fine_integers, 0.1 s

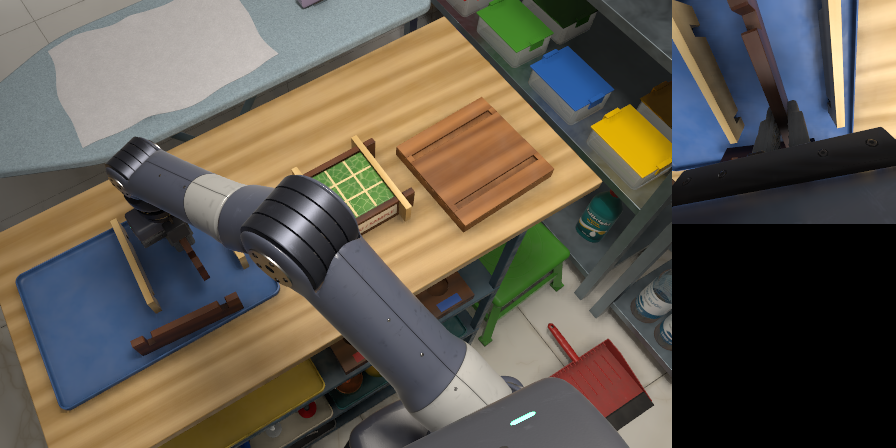R 530 351 90, -1 0 -100, 30 -95 0, 12. Base. Camera -1 188 1009, 46 -9 -88, -29 -95 -5
53022,35087,8975,-31024,-4754,150,1167,0,0,0

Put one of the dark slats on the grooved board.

53543,31992,11347,-31226,-3241,169,0,10,22,0
